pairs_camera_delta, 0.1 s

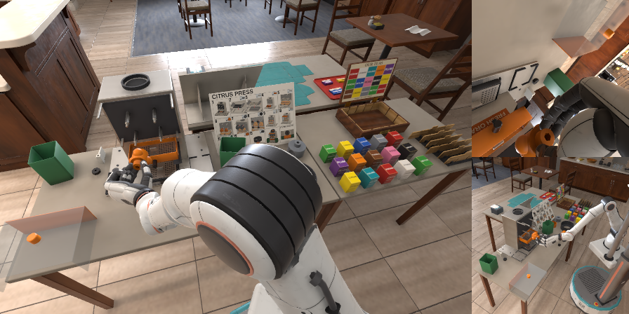R -342 37 783, -16 -68 71, -89 41 18, 21, tips 22 44 176, 34 86 178, 9 86 177, -15 61 79, -31 59 72. Base. Camera 827, 0 -67 -74

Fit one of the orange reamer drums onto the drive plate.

position x=-8 y=-13 z=+1 rotation rx=+5.0 ry=-0.7 rz=-6.8 grip=-15 thumb thumb_x=+3 thumb_y=+30 thumb_z=-10 index index_x=-3 index_y=-16 index_z=-5 middle middle_x=-1 middle_y=-14 middle_z=-6 ring ring_x=+0 ring_y=+1 ring_z=+0 little little_x=+1 little_y=+0 little_z=+0 | base forward=+0 left=+0 turn_left=+0.0
